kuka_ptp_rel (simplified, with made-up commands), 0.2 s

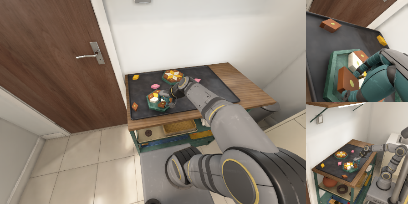R joints -7 -22 -16 134 28 42 -59, 375 18 61, 0 0 -100, 84 54 0, 18, tips 13 18 104, 13 59 106, 5 37 56. Torso joints 381. Base. Camera 14 144 528, 62 -12 -77, -19 -98 0

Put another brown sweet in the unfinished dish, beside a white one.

PTP_REL {A1 -0.03, A2 0.20, A3 -0.01, A4 0.67, A5 0.29, A6 -1.04, A7 0.01}
GRIP(2.9)
